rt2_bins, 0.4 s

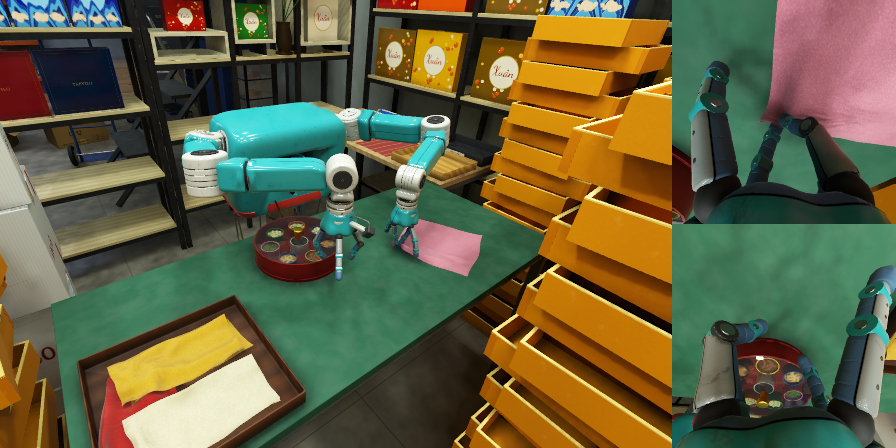R 542 -130 131, 0 0 -100, -57 -82 0, 50, tips 0 -32 123, 94 0 110, 0 32 123, -92 0 112. L 481 163 27, 0 1 -100, 14 99 1, 0, tips 0 1 123, 75 0 122, 0 -9 128, -75 0 122. Base. Camera 1097 -560 648, -68 52 -52, 59 81 4

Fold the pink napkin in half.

0 128 128 128 128 128 128 153 128 128 128 128 128 128 128 128 128 128 128 128 112 96 128 127 127 112 255 128 128 128 128 128 128 128 128 128 128 128 128 128 128 128
